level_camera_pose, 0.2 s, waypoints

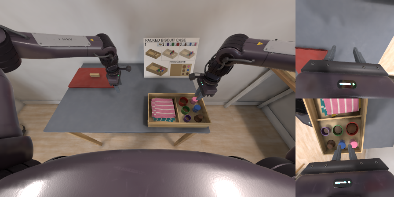R 285 462 326, 0 100 0, 0 0 100, 22. L -191 496 426, 0 100 0, 0 0 -100, 56. Base. Head 0 56. Camera 625, 0 83 56, 100 1 0
R571616331500600500500500600022 L452624356500600500500500400056 B500500500 E500500

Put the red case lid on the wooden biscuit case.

R570616332500600500500500600022 L451625357500600500500500400056 B523529500
